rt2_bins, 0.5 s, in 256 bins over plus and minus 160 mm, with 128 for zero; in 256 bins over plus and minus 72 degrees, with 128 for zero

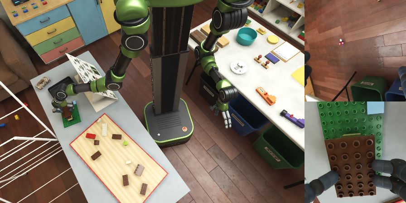R 31 -792 866, 1 -2 -100, -20 98 -2, 43, tips 0 -31 130, 12 30 131, -12 30 131. L 369 235 953, 55 3 -84, -83 -4 -55, 126, tips 0 75 145, 12 -74 147, -12 -73 147. Base. Camera 758 -260 2107, -47 7 -88, 20 98 -3

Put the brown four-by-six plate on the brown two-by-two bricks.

0 129 128 127 128 128 126 197 128 128 128 128 128 128 128 128 128 128 128 128 128 128 128 0 128 128 128 128 128 128 128 128 128 128 128 128
